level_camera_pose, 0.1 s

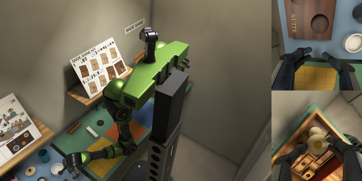R 442 1295 1685, 11 99 -2, 21 -4 -98, 50, tips 0 -32 145, 12 35 147, -12 36 146. L -391 1298 690, -2 100 -4, -77 1 64, 27, tips 0 23 145, 12 -21 146, -12 -22 147. Base. Camera 2240, 0 66 75, 100 0 0
R610824671511599498521496402050t500500500i500500500m500500500 L402825422498600496423501564027t500500500i500500500m500500500 B500500500

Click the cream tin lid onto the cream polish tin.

R614829673511599498519496402035t500519495i500481496m500485497 Lm500501500
